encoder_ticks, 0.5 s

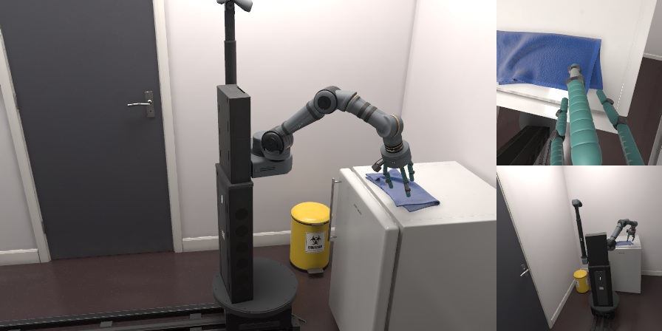R joints 94 -46 40 74 9 69 -127, 462 -445 930, 42 14 -90, 67 -71 20, 80. Torso joints 682. Base. Camera -541 -1755 1678, 26 88 -39, 96 -28 -1
3123,1527,2502,2889,2156,2831,604,80,682,0,0,2048

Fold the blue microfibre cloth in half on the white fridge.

3134,1528,2524,2878,2180,2838,523,80,682,0,0,2048
